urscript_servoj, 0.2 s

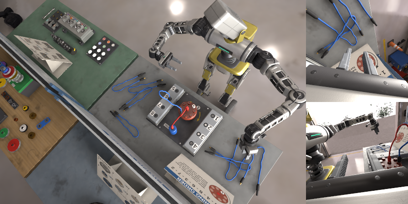R joints 3 58 1 112 -30 75 -74, 337 -196 286, -5 100 5, 100 5 0, 51. L joints 112 63 -110 84 77 -76 -18, 543 459 233, 36 27 -89, 56 70 44, 30. Torso joints 469. Base. Camera 868 308 1539, -17 -34 -92, -64 75 -16
servoj([0.0592, 1.0120, 0.0258, 1.9515, -0.5244, 1.3014, -1.3000]) # right
rq_move(138) # right
servoj([1.9537, 1.0985, -1.9274, 1.4674, 1.3451, -1.3313, -0.3103]) # left
rq_move(185) # left
set_torso([0.469])
set_base([0.000, 0.000, 0.0000])

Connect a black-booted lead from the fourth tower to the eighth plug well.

servoj([0.0703, 1.0094, 0.0153, 1.9438, -0.5268, 1.3028, -1.2987]) # right
servoj([1.9490, 1.0913, -1.9280, 1.4563, 1.3478, -1.3278, -0.3136]) # left
set_base([0.030, 0.000, 0.0011])
